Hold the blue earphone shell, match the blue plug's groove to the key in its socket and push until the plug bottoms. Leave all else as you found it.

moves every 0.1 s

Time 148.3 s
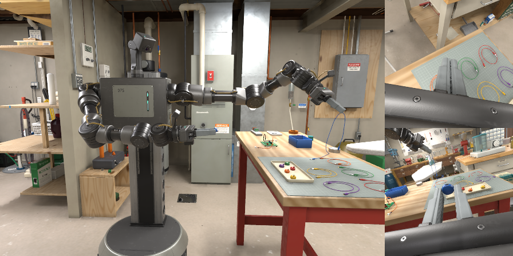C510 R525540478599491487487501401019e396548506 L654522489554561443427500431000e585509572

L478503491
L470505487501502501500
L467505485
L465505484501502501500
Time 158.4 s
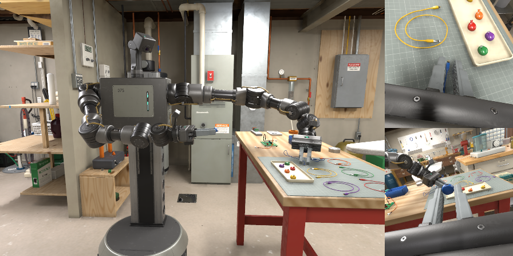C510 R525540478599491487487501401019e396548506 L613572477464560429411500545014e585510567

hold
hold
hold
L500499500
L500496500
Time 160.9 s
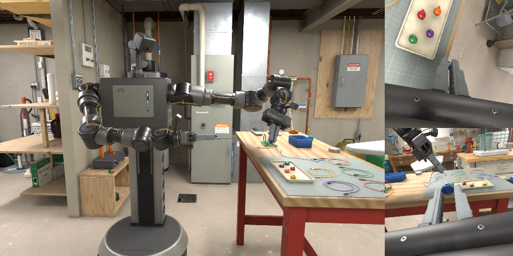C510 R525547483599494490490484402019e395549506 L580551484468577445410456492005e585516578

R499507507494500502500 L471491505513488511500
R499508507495499501500 L472493505512488511500e501489496
R500508507495499501500 L472493505512488511500e501487497
R500508507495499502500 L471494506513488510500e500486496
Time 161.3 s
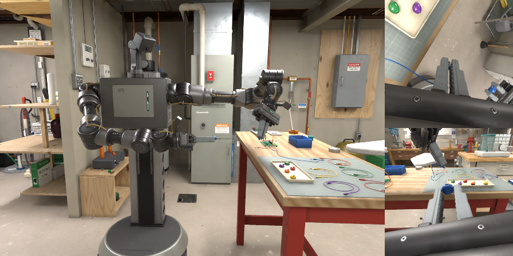C510 R525550486600496492491477403019e394550506 L569548486465581452421447469005e585512576

R500507507495500502500 L471494506513488510500e500489493
R500505505495499501500 L471495505512488510500e501491494
R500506505496499501500 L471496505512488511500e500493494
R500505504497500501500 L472496505512488511500e500494493
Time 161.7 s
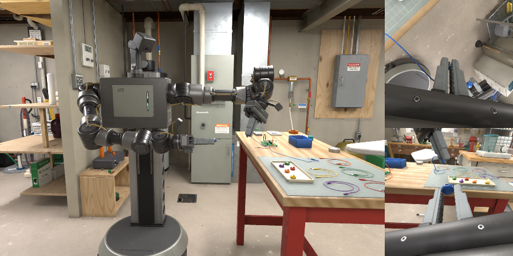C510 R525553488600497493492470405019e394550506 L558546488461583460436445447005e586508573

R500504504498500501500 L472495505512488511500e500495493
R499503503498500501500 L472496505513487510500
R499502503498499500500 L472496505513488510500
R499501502498500500500 L471496505512488510500
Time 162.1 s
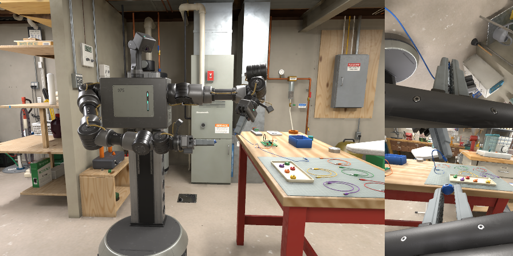C510 R525554489600498493493467406019e394550506 L546545490456584467454448428005e585506570

R500502501 L471496506512488511500
R500501501 L471495506512488511500
L472495506512488511500
L472496505512488510500
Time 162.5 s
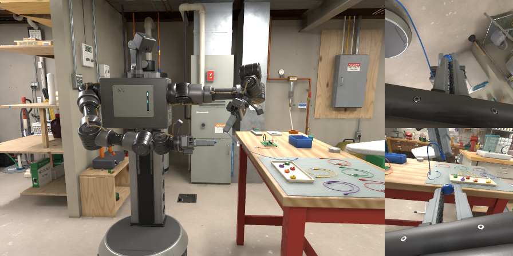C510 R525555490600498493493466406019e394550506 L535543493449582473475456414005e585505568

L473498505512488509500
L478503502509491508500
L485509500507494506500
L493512497
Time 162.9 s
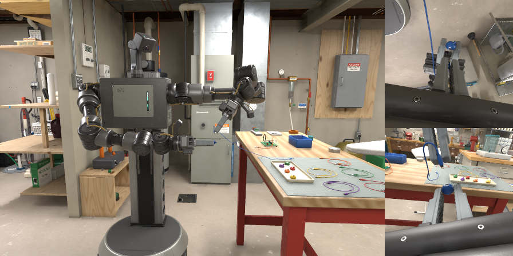C510 R525555490600498493493466406019e393550506 L526544494443579477491466406005e585504566

L498512496501498501500
L500508497
hold
hold
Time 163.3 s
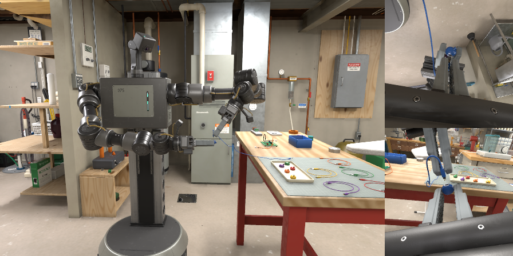C510 R525555490600498493493466406019e393550506 L526548492443579477493467406005e585505566

hold
hold
L500500500500500501500
L500501499500499501500
L500501499500499501500
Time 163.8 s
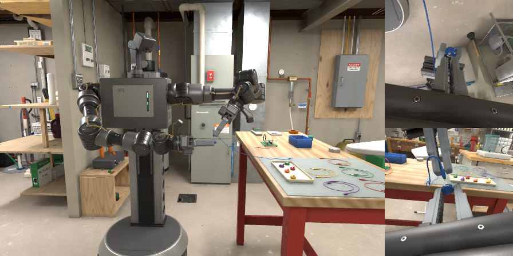C510 R525555490600498493493466406019e393550506 L526548492442578476494467406005e585505567

L500501499500499501500
L501501500500499502500
L501501500
L500502499500499501500
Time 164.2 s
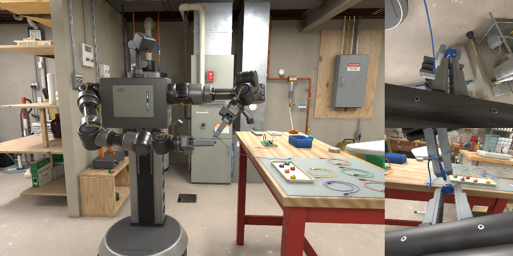C510 R525555490600498493493466406019e393550506 L526548492441577476496467406005e585506568

L500503498
hold
L500501500
hold
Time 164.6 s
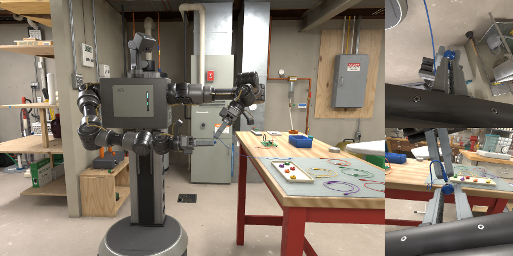C510 R525555490600498493492466406019e393550506 L526549492441577476496467406005e585506567

hold
hold
L499500500499500500500
L499501500
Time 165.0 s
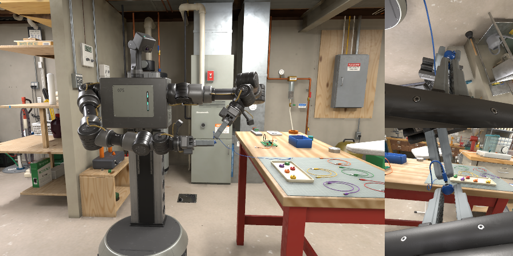C510 R525555490600498493493466406019e393550506 L526549492441577475496466406005e585506568

L500502500
L500502499
L500502499
L500502499
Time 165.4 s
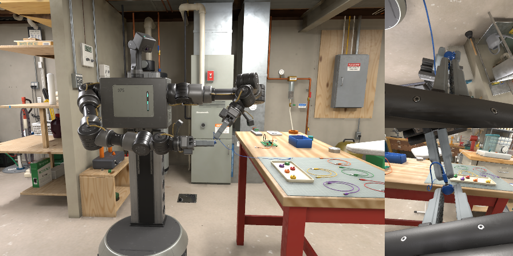C510 R525555490600498493493466406019e393550506 L526550491441577475496466406005e585506568

hold
L499502500499499500500
hold
L500501500500500500500
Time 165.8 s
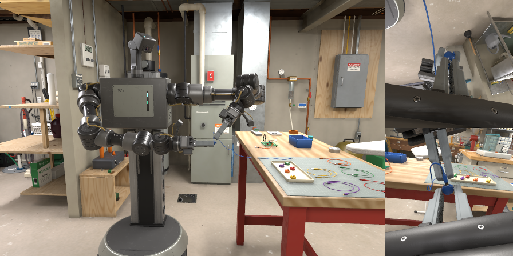C510 R525555490600499493493466406019e393550506 L526550491441576474497465406005e585507569

hold
hold
hold
L499502500
L499504499
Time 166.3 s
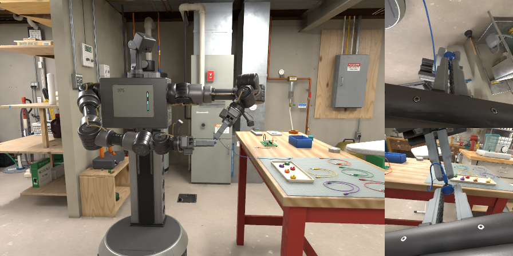C510 R525555490600499492492466406019e394550506 L526550491440576474497466406005e585506568

L500505499
L500505498
L500505498
L500506498500499499500
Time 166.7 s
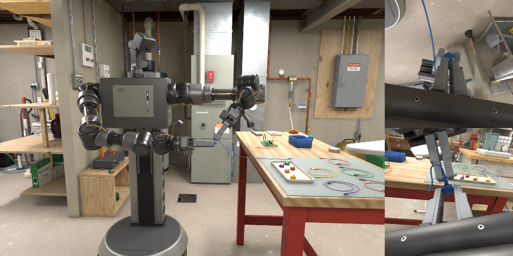C510 R525556489600499492492466406019e393550506 L526551491440576475497466406005e585507568

R500496502499499499500
hold
hold
L499501500
L499499501
